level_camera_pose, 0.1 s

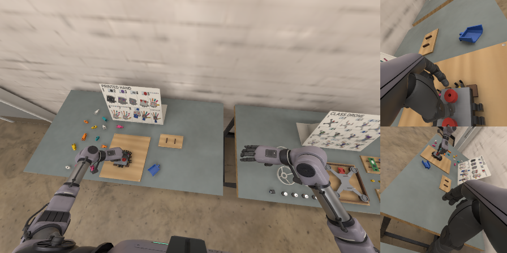R 318 645 88, -1 100 0, -96 -1 28, 96, tips 15 -12 123, 26 105 124, 5 106 125, -16 106 122, -40 102 103. L -459 883 137, -1 100 -1, -93 -2 -37, 20, tips 14 -22 124, 23 -71 125, 5 -43 72, -11 -40 64, -27 -38 58. Base. Camera 944, 0 92 39, 100 0 0
R579661272499600500404499528096t500500500i500500500m500500500r500500500l500500500 L385721284499600499407498463020t500500500i500500500m500500500r500500500l500500500 B500500500

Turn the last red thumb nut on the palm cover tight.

R579661272500600500404499528096 L385721284500600500433500426019m500500502r500500502l500500501
